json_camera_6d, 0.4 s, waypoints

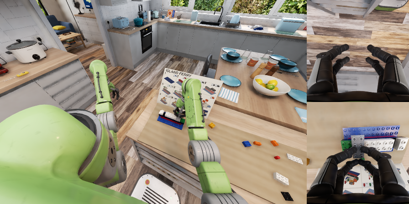R 187 85 713, -3 66 75, -90 -34 27, 7, tips 18 -9 146, 18 14 147, -18 6 145, -18 -5 146. L -294 -12 735, 0 66 75, -42 68 -60, 43, tips 18 30 146, 18 -29 146, -18 -30 146, -18 30 147. Base. Camera 687, 0 -66 -75
{"right": {"position": [0.187, 0.085, 0.713], "rotation": [-0.432, 0.671, -0.603, -0.901, -0.342, 0.265], "gripper": 0.007, "thumb": [0.018, -0.009, 0.146], "index": [0.018, 0.014, 0.147], "middle": [-0.018, 0.006, 0.145], "ring": [-0.018, -0.005, 0.146]}, "left": {"position": [-0.294, -0.012, 0.735], "rotation": [0.905, 0.316, -0.283, -0.425, 0.677, -0.601], "gripper": 0.043, "thumb": [0.018, 0.030, 0.146], "index": [0.018, -0.029, 0.146], "middle": [-0.018, -0.030, 0.146], "ring": [-0.018, 0.030, 0.147]}, "base": [0.000, 0.000, 0.000]}

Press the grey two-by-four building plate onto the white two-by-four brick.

{"right": {"position": [0.187, 0.085, 0.714], "rotation": [-0.433, 0.676, -0.597, -0.901, -0.342, 0.266], "gripper": 0.039, "thumb": [0.018, -0.029, 0.146], "index": [0.018, 0.027, 0.147], "middle": [-0.018, 0.026, 0.147], "ring": [-0.018, -0.026, 0.147]}, "left": {"position": [-0.294, -0.013, 0.735], "rotation": [0.905, 0.317, -0.283, -0.425, 0.677, -0.601], "gripper": 0.044, "thumb": [0.018, 0.030, 0.146], "index": [0.018, -0.030, 0.146], "middle": [-0.018, -0.029, 0.146], "ring": [-0.018, 0.030, 0.146]}, "base": [0.000, 0.000, 0.000]}
